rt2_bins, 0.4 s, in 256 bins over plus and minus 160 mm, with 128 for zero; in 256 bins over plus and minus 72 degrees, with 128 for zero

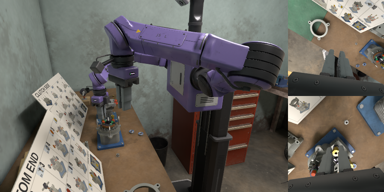R 521 -37 110, 0 0 -100, -45 -89 0, 16. L 421 329 317, 0 0 -100, 48 -88 0, 13. Base. Camera 450 849 534, -16 -93 -34, -98 18 -1

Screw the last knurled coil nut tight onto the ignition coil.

0 129 128 128 128 128 47 255 128 128 128 128 128 128 220 128 128 128
